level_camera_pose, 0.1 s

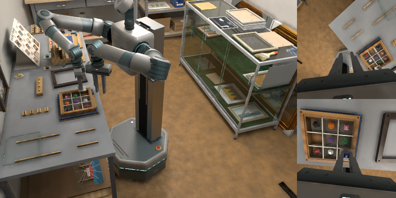R -441 1101 1484, -1 100 0, -25 0 97, 19. L -247 908 1196, 0 100 0, -98 0 21, 31. Base. Camera 1190, 1 63 78, 100 -2 0
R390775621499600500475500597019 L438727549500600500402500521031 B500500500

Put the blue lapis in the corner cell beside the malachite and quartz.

R394780620500600500470500596000
